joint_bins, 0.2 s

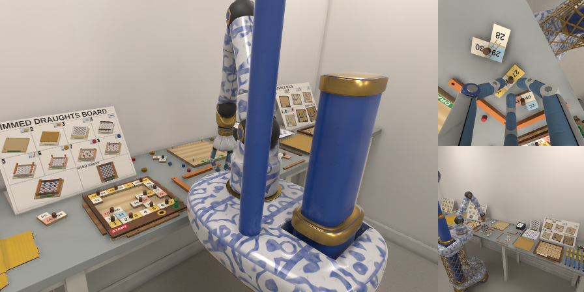R joints 26 25 -1 137 2 18 -141, 334 -143 54, 0 0 -100, -36 93 0, 25, tips 0 -20 147, 17 10 147, -18 10 147. Torso joints 552. Base. Camera -388 562 542, 68 -64 -36, -67 -74 3

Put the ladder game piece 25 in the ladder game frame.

129 140 129 127 128 117 129 37 128 131 128 125 127 128 130 126 128 128 128 128 128
